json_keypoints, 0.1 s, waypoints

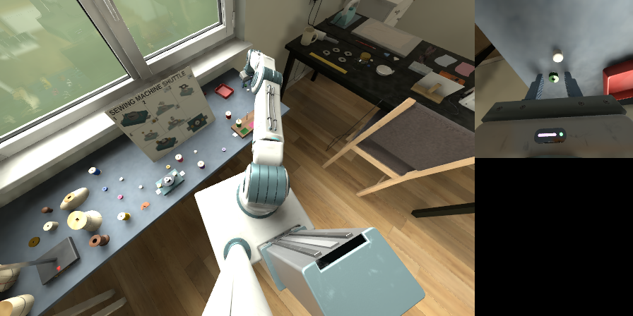R 765 -303 18, 28 3 -96, -12 99 0, 41. Base. Camera -21 124 764, 39 -18 -91, -42 -91 0
{"arm": {"points": [731.5, -306.3, 132.7, 768.9, -332.9, 17.7, 761.5, -272.4, 17.4]}, "base": [0.0, 0.0, 0.000]}

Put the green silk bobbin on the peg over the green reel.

{"arm": {"points": [730.8, -306.4, 132.3, 766.3, -317.2, 17.3, 762.8, -288.5, 17.2]}, "base": [0.4, 0.0, 0.001]}
